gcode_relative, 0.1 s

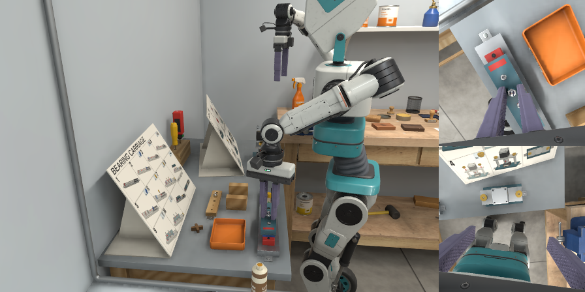R 302 -38 387, 0 0 -100, 0 -100 0, 128. L 189 575 76, 0 0 -100, 100 -10 0, 20. Base. Camera -16 1461 623, 35 -87 -34, -93 -37 -2

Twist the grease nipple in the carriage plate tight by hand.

T2 G91 G1 X0.0 Y-0.3 Z0.9 A0.0 B0.0 C11.2 S19.7
